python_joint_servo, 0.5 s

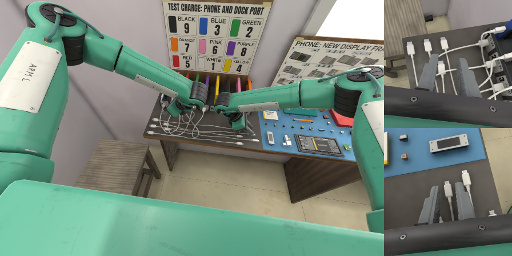R joints 89 17 -121 88 -103 102 -15, 579 -205 41, -2 -71 -71, -100 2 0, 22. L joints 101 17 -125 103 -107 97 -26, 580 187 121, 26 66 -71, 93 -37 0, 28. Torso joints 646. Base. Camera 130 10 627, 58 8 -81, 14 -99 0
right.servo_j([1.545, 0.292, -2.117, 1.528, -1.796, 1.774, -0.264])
right.gripper.move(0.022)
left.servo_j([1.771, 0.304, -2.184, 1.799, -1.866, 1.695, -0.447])
left.gripper.move(0.028)
torso.move(0.646)
base.move(0.000, 0.000, 0.000)

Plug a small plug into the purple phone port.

right.servo_j([1.528, 0.300, -2.129, 1.518, -1.819, 1.751, -0.275])
left.servo_j([1.770, 0.305, -2.184, 1.798, -1.868, 1.693, -0.447])
